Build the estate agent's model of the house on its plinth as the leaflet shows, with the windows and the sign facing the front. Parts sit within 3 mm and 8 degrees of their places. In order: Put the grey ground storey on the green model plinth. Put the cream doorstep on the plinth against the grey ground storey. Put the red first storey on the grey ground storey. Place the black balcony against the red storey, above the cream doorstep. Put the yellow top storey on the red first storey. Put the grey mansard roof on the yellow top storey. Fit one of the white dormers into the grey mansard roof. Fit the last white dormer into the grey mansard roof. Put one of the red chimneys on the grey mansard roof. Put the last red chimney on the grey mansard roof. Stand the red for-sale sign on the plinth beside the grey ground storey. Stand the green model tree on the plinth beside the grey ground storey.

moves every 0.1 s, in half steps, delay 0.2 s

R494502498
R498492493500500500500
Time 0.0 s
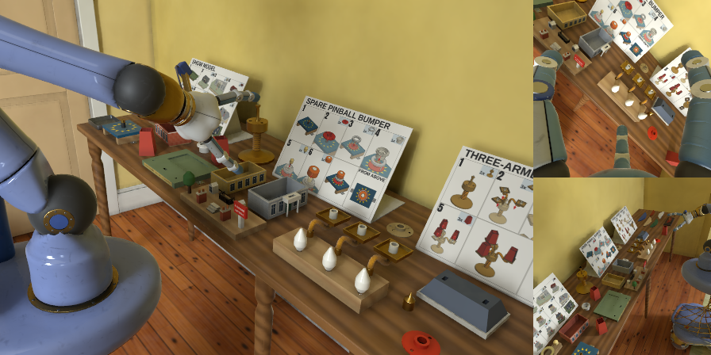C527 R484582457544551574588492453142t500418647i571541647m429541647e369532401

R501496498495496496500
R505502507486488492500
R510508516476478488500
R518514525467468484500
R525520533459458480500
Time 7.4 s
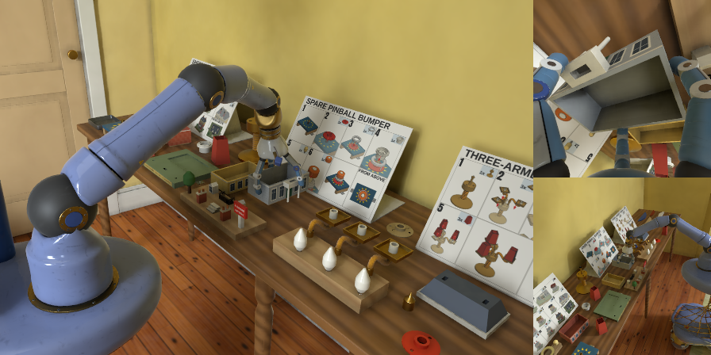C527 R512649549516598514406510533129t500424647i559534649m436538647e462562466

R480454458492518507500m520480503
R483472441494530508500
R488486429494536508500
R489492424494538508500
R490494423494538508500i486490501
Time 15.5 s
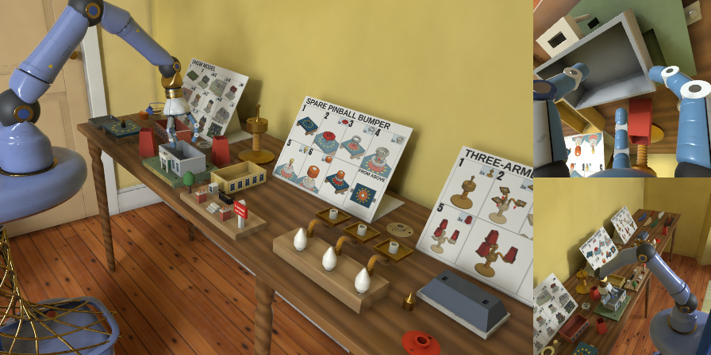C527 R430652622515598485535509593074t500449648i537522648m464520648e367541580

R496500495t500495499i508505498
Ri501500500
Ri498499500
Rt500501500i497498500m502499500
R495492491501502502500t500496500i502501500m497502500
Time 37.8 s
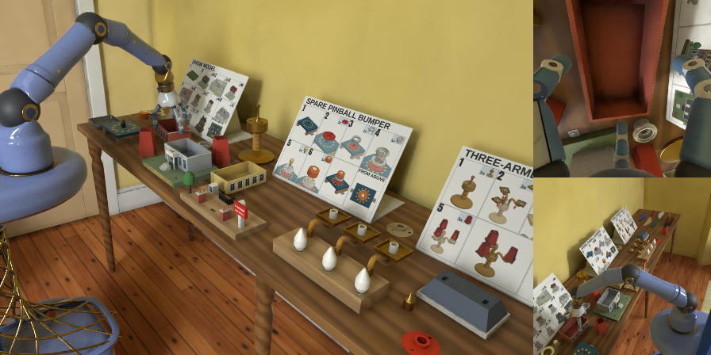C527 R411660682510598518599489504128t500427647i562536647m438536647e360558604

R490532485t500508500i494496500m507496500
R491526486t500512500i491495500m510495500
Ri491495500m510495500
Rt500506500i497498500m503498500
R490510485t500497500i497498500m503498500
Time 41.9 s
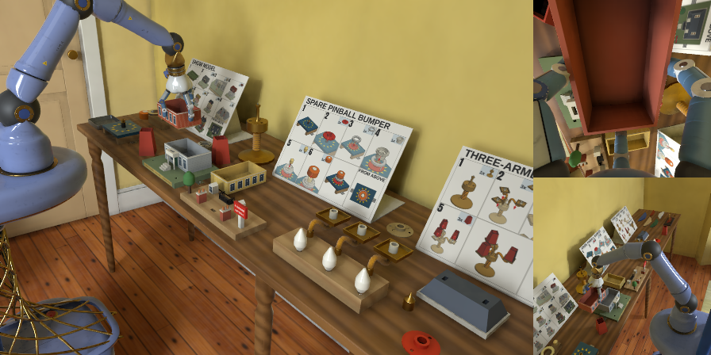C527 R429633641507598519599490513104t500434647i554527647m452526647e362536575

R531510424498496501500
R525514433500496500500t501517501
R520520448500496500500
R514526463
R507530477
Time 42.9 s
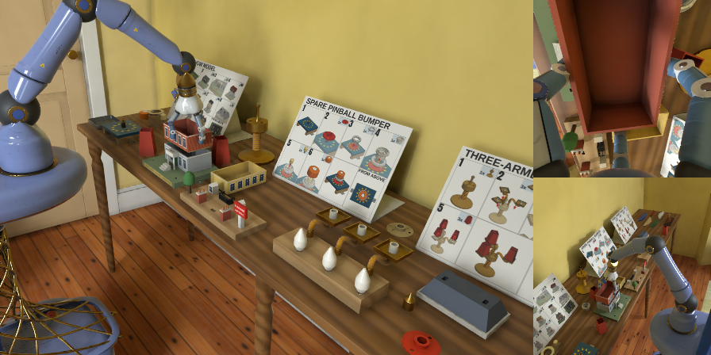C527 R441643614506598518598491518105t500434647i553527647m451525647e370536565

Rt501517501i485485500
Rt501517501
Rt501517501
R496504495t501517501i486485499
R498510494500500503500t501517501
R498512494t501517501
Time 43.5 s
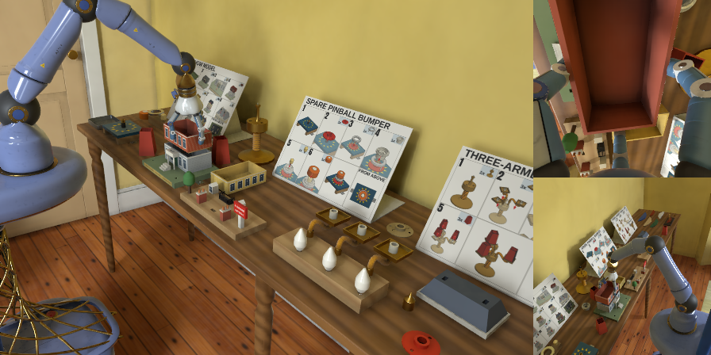C527 R441643614506598518598491518105t500434647i553527648m450524648e370536565

R496510495t501517501
R496506495t501517501
R497504497t501517501
R497504497t501517501m507494500
R497506497t501517501i485485499
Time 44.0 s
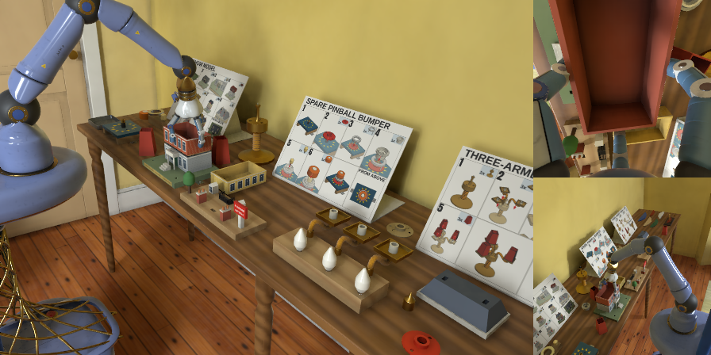C527 R441646614505598518598492518105t500434647i553527648m450524648e371537566

R497508497t502517501
R497510497t502517501
Rt502517501
Rt502517501
Rt502518501
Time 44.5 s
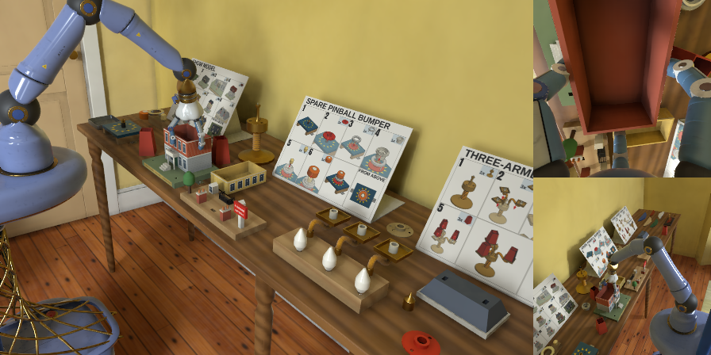C527 R441648614505598518598492518105t500434647i553527647m450524648e372538566

Rt502517501
R497504497500500500500t501512502i488489500m505495500
Rt500504501i496496500m502498500
R497502497t500499500i501500500m499500500
Ri501501500m499501500
R497502497t500499499i501501500m498501500
Rt500498500i502501500m498501500
Rt500495500i505503500m494505500
Rt500493500i510507500m489509500
Rt500497499i507506499m490509499
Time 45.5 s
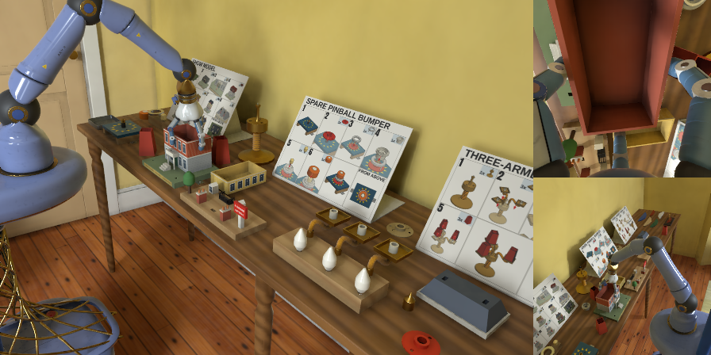C527 R441648614505598518598492518110t500431647i555529647m448525648e372538566

Rm494506499
Rt500502500m498503499
Ri500501500
Rm499501500
hold
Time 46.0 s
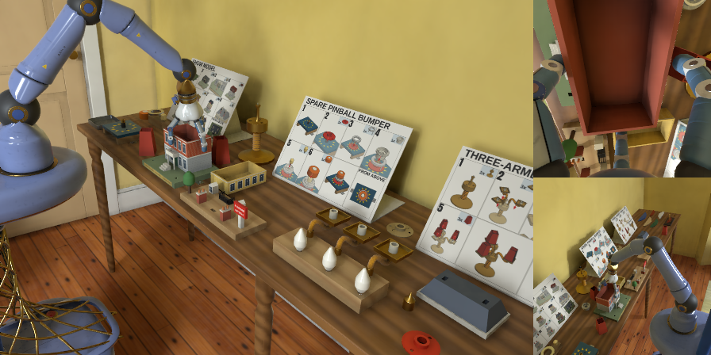C527 R441648614505598518598492518129t500427647i563536647m437535647e372538566

R497496497m500501500
R497476497
R499454496
R501438492500492497500
R507438484501484494500t500503500i498499500m502499500
R518456468501476492500t500509500i493496500m507496500
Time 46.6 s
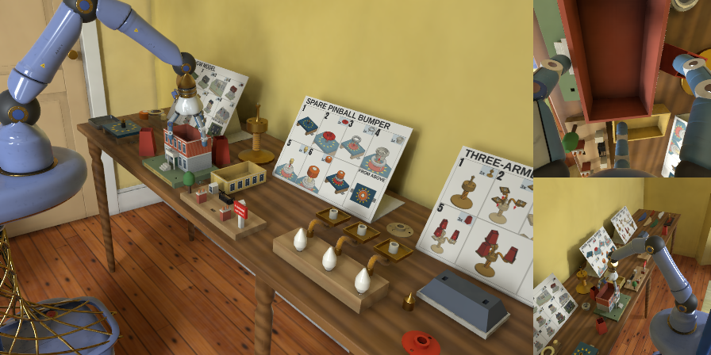C527 R441642613505598518598492518129t500427647i563536647m437536647e370536565

R526480450501468489500t500512500i490494500m510494500
R530496442500464487500i490494500m510494500
R530504442499464486500t500506500i490494500m510494500
R531508443499464486500t500504500i490494500m510494500
R531510444499464486500t500505500i490494500m510494500
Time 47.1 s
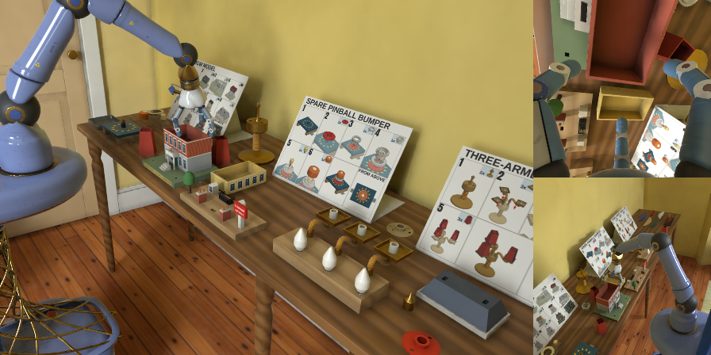C527 R448634603510598519588482544105t500439647i553530647m448530647e368533558

R530512442499464486500t500507500i490494500m510494500
R530514442499464486500t500508500i496498500m504498500
R530514442499464486500t500508500i496498500m504498500
R530514442497464484500t500508500
R529516443496464485500t500501500i496498500m504498500
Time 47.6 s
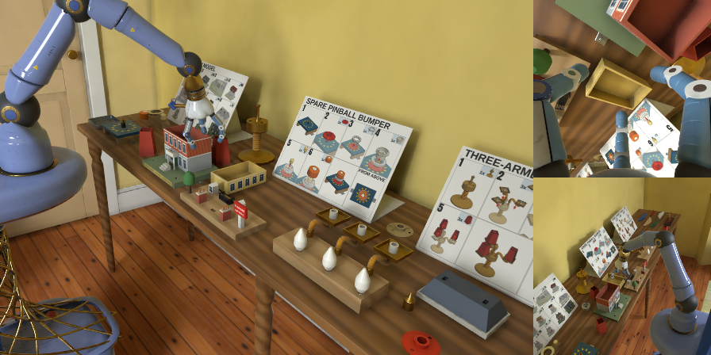C527 R457637589516596522566473570080t500449647i540523647m460523647e372535550

R529518443496464485500t500504499i491495498m509495498
R529518443497464484500t500501500i499500500m501499500
R529518443496466483500t500503500i502501500m498501500
R529518443495466484500
R530522445495466484500
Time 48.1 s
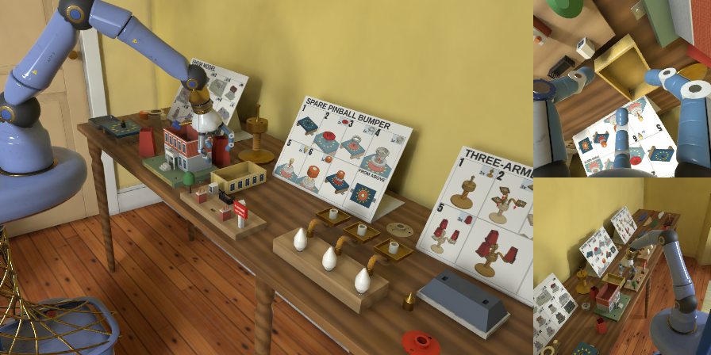C527 R466641575522595524535470589067t500455646i535520646m465520646e378538540

R530524445495466484500
R525524446495466484500
R522526451495468484500
R520528455495472484500
R517528463494476487500
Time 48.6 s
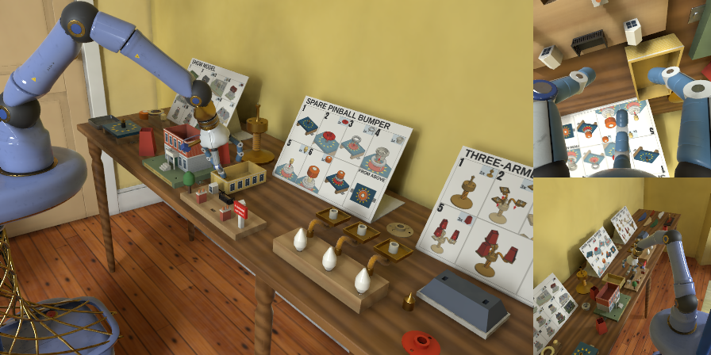C527 R475647561527593526501473596071t500456646i538522646m463522646e383544529

R511530473496478488500
R506534482498484491500
R500536490499490496500
R496534493
R496528495
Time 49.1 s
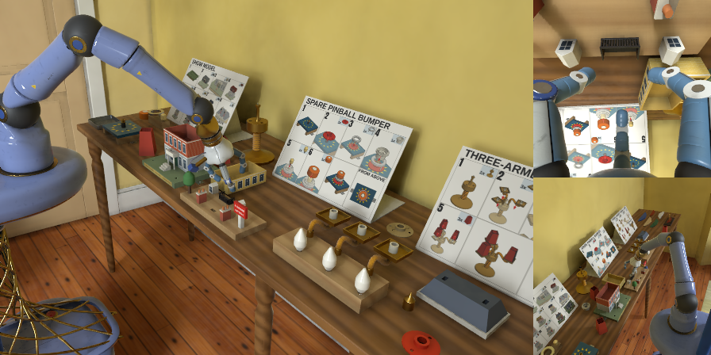C527 R479655555531591528479478595071t500456646i538522646m463522646e387550521

R497516497
R496506498
hold
R496500495
R496500495502500499500
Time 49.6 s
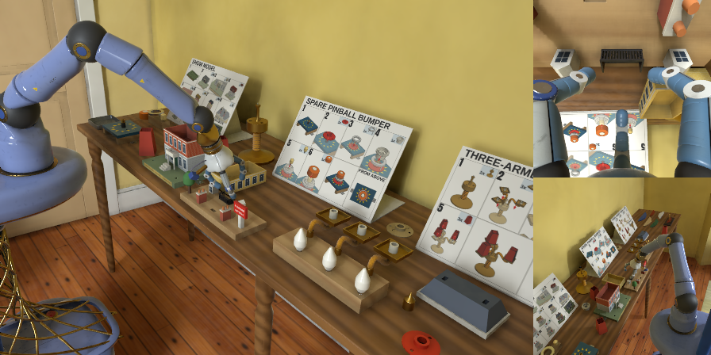C527 R479660555531591527478479595071t500456646i538522646m463522646e389553519

hold
R496506495
R496516495502500496500
R495522494
R493522495
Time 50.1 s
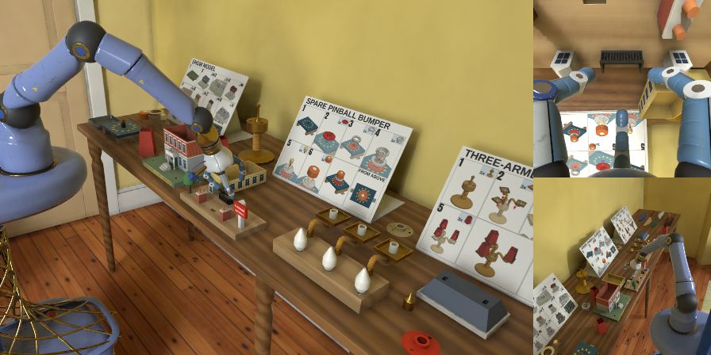C527 R479661554532591528478479595071t500456646i538522646m463522646e389553519

R495520497502500499500t500505500i496498500m504498500
R497518497t500510500
R496512495t500505500i496498500m504498500
Rt500505500i496498500m504498500
Rt500499500i496498500m504498500
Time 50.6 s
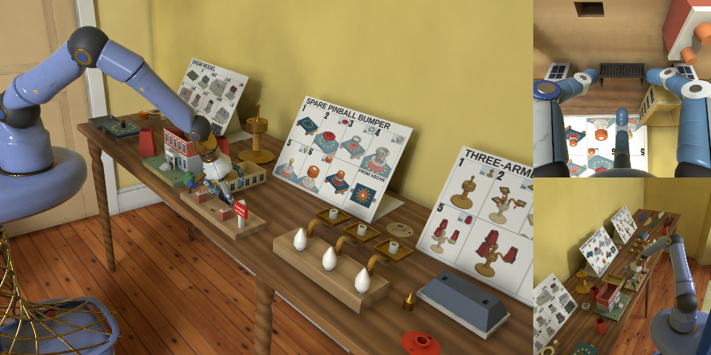C527 R479666554534590528477479595062t500462647i535520646m465520647e391556517

R497500497t500501500i500499500m501499500
Rt500504499i496497499m503498499
Rt500506499i496496499m504497499
R496498495t500506499i494496499m505497499
R496494495
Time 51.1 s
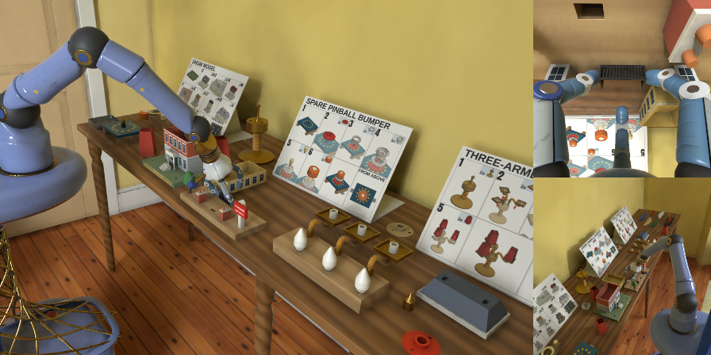C527 R479666554534590528477479595057t500463647i533519646m469518646e391556517

R497488497
R497482497i495495499
R497478497
R496476495
R496480495
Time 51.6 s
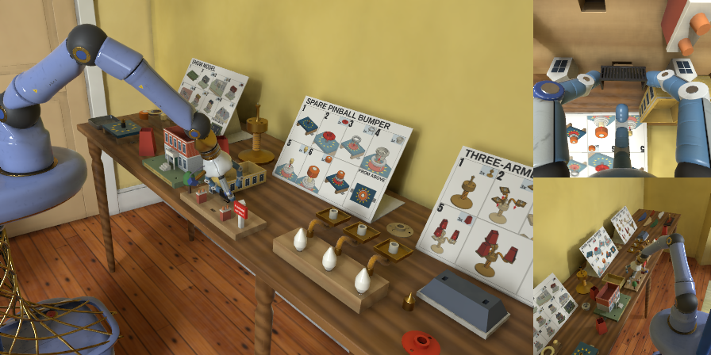C527 R479663554534590528477479595053t500464647i531520647m473515645e390555518

hold
R497498497i496494499
hold
hold
R496480495
R494458499
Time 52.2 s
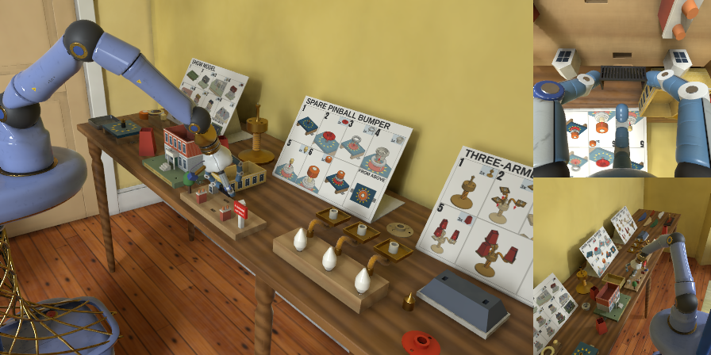C527 R479660554534590528477479595053t500464647i532520647m473515645e388553518

R479444512
R462444529
R441452545
R429462558i496493498
R422472563
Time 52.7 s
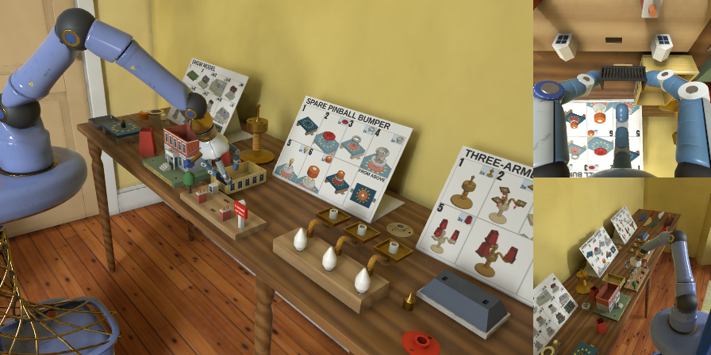C527 R475649558534590528477479595053t500464647i532520647m473515645e382545521

R418476564501498502500
R418480564
R418480564
R419482566
R419482566503498503500
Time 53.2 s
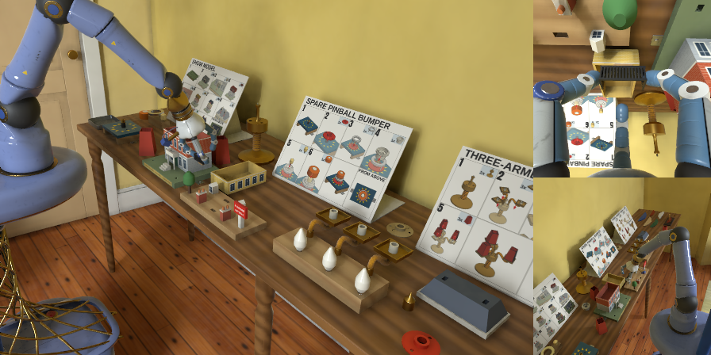C527 R455642575534590527477480595053t500464647i532519646m473515645e368533531

R421486564
R424488565
R430492562
R437496556
R451502550
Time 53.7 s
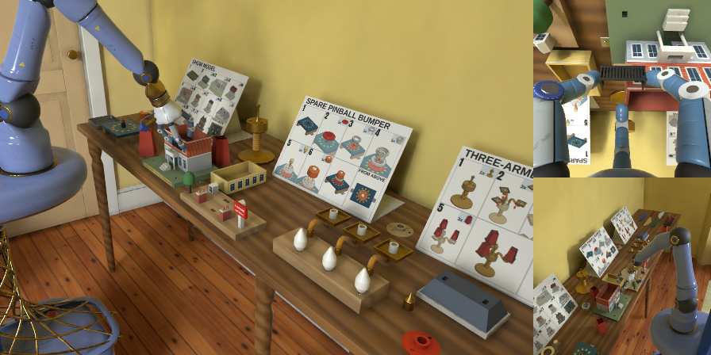C527 R434639593533590527476480595053t500464647i532519646m473515645e355526542

R463510546501498502500
R479522535
R495530522
R506530513
R506522508
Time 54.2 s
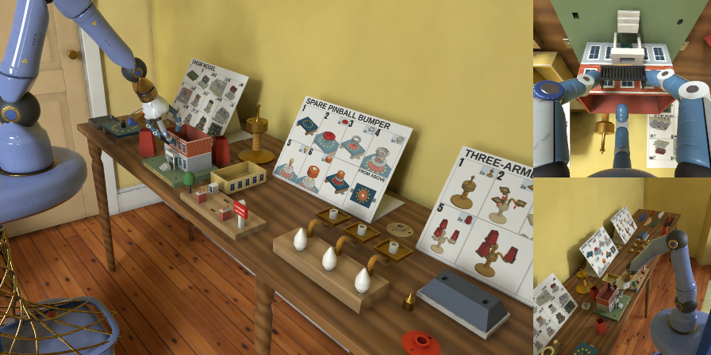C527 R423642607533590527476480595053t500464647i532519646m473515645e352525551

R504510502
R500502497
hold
hold
hold
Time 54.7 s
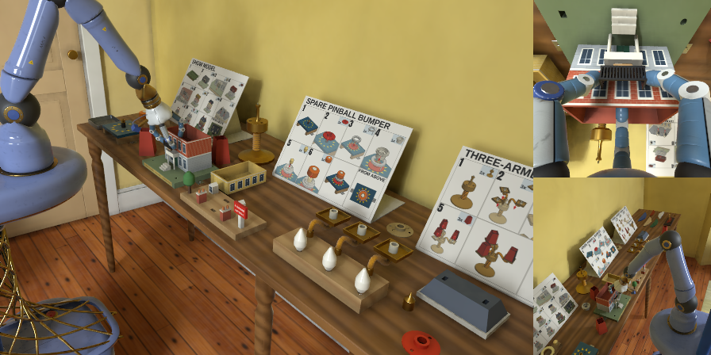C527 R424647610532590528476479595053t500464647i532519646m473515645e357527554

hold
R497496497
hold
R497496497
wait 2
R503502500
R505506503502502499500
R505508503
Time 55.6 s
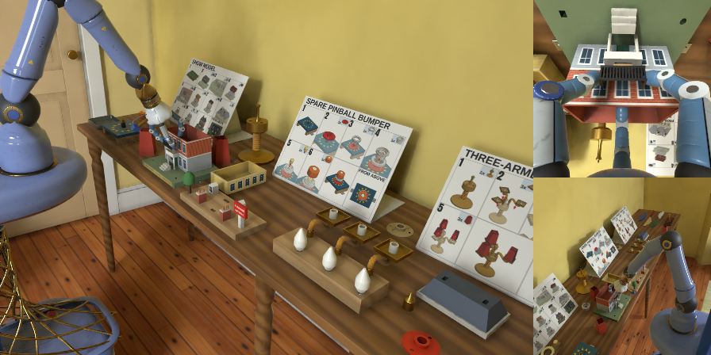C527 R424647610532590528476479595053t500464647i532519646m473515645e357527554

R503506503502502499500
R502504499
R499502498
R500504497
R499508496
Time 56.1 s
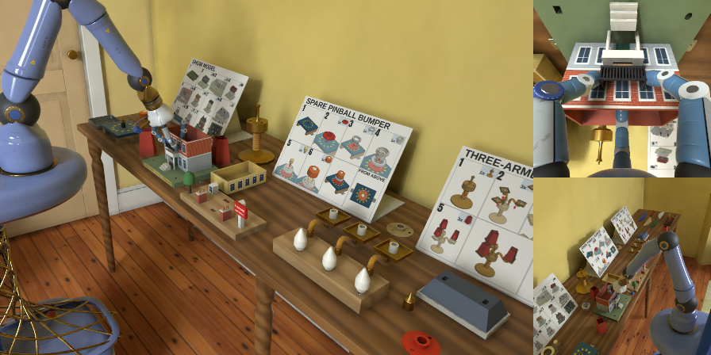C527 R426649611533590528477479595053t500464647i532519646m473515645e358528556

R497508497
R497508497
R497510497
R497510497
Ri497494499
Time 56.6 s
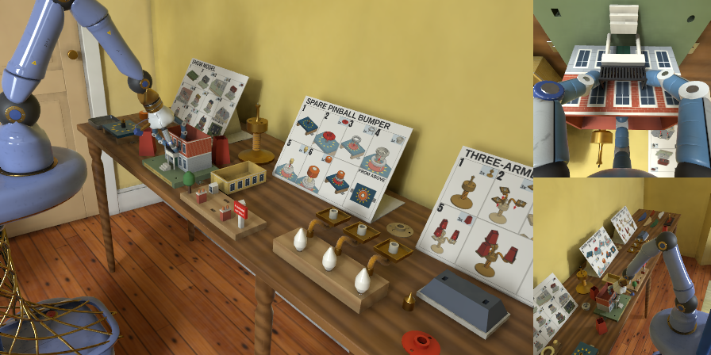C527 R426651611533590528477479595053t500464647i532519646m473515645e360529557

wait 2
Rt500502500i498497500
Rt500499500i499500500
Ri501500500m499501500
Rt500498500i502500500m498501500
Rt500498500i503501500m497502500
Rt500497500i503501500m497502500
Rt500492500i507504500m490506501
Ri506503500m490506501
Ri504502500m491505501
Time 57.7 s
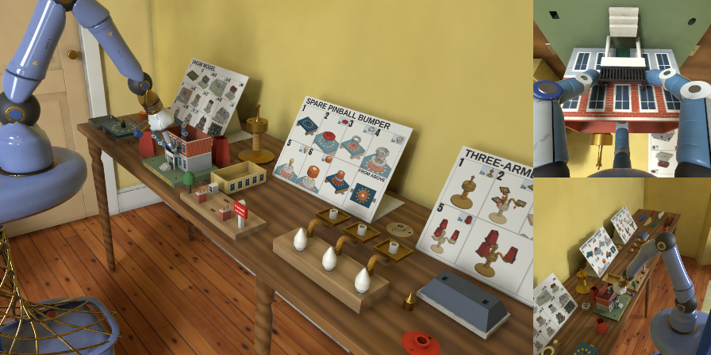C527 R426652611533590528477479595059t500461647i534521646m471517646e361529558

hold
hold
hold
R497486497
R495466494
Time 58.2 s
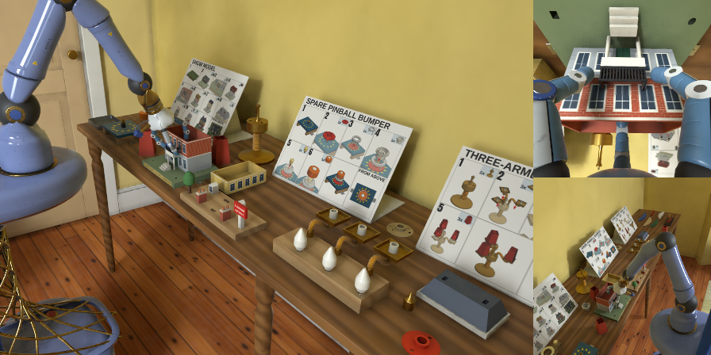C527 R426652611533590528477479595076t500454647i540524646m460523647e361529558

R495444491498496501500t500495500i505502500m495503500
R500430487494488502500t500489500i510505500m490506500
R516430482490480503500t500485500i514507500m486508500
R538440474485472504500t500483500i515509500m485509500
R559456468483468504500t500486500i514508500m487508500
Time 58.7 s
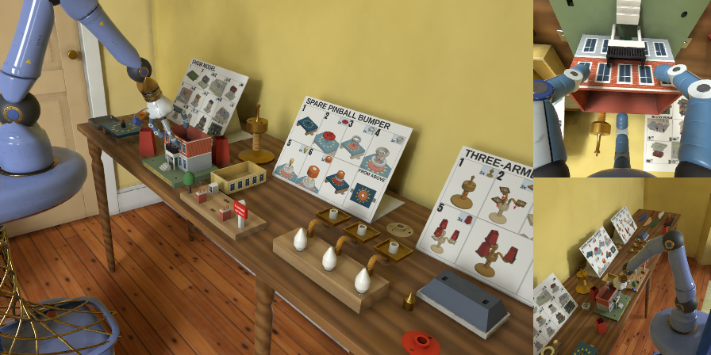C527 R426640610532591526472483594091t500446647i546527647m454527647e354526553

R569472464483468504500t500490500
R572486462484468505500
R574496461484466505500
R574502461485466507500
R572506462487466506500
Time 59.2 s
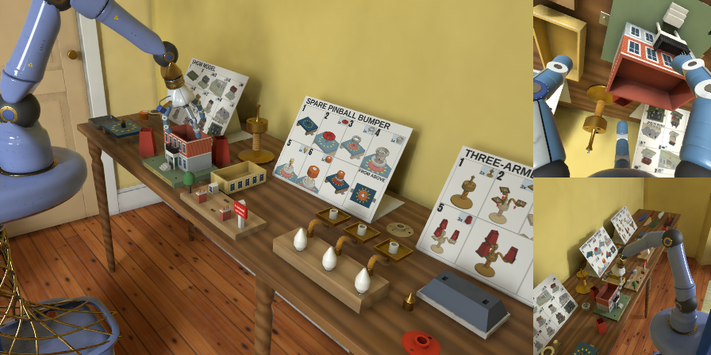C527 R443632602521596518446496584126t500429647i562536647m439536647e361528548

R572510465487466506500
R572514465487466506500
R567522466488466507500
R562532465488468507500
R547546469489468509500
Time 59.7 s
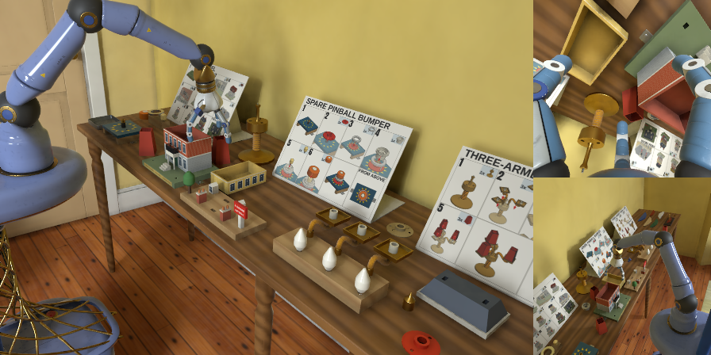C527 R463634592510599510422502563127t500428647i562536647m439536647e381540546

R529558476490470510500
R516560482490472510500
R504558489492476509500
R489560493496482508500
R482560497498490504500
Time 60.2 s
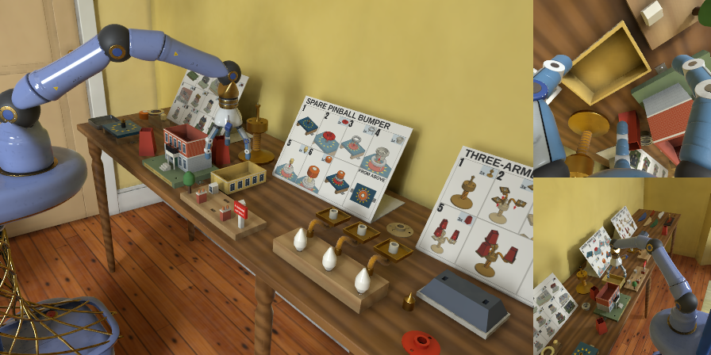C527 R475646586499600501408499539127t500428647i562536647m439536647e397558547

R479556496
R476548499
R475536497
hold
hold
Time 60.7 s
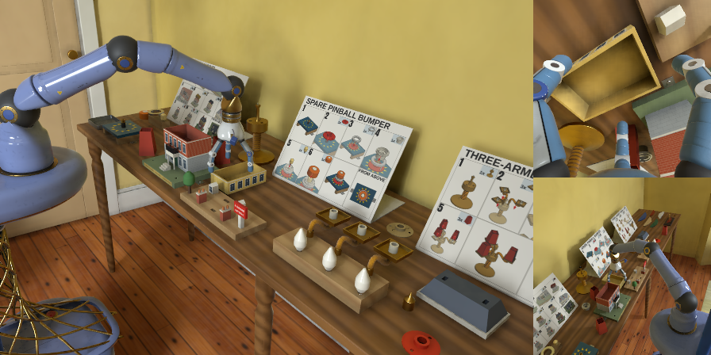C527 R476657586499600500406499534127t500428647i562536647m439536647e401565549

hold
R473516496
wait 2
R473518496
R472520497
R472520497
hold
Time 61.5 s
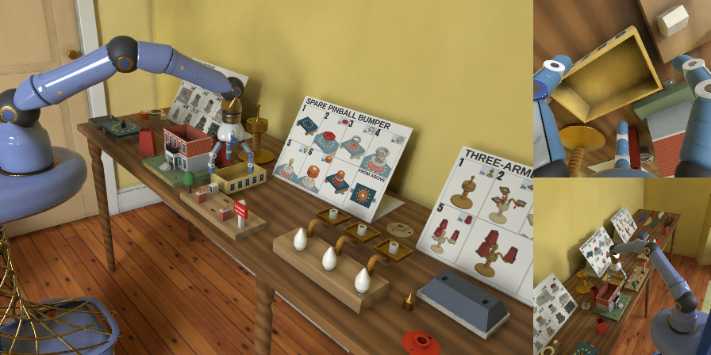C527 R476657586499600500406499534127t500428647i562536647m439536647e401565549

hold
R476528499498496504500
R479540499
R479546499498496504500
R475546497498496504500t500504500i498499500m501499500
